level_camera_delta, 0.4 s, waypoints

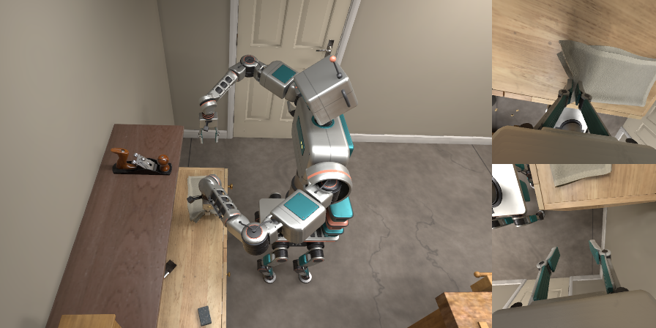R -128 1334 1302, 0 100 0, -99 0 -16, 70. L -108 1409 877, -8 99 12, -11 -12 99, 7. Camera 1474, 5 76 65, 100 -6 0

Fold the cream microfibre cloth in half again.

R500500500500501500500 L494431569495499513493
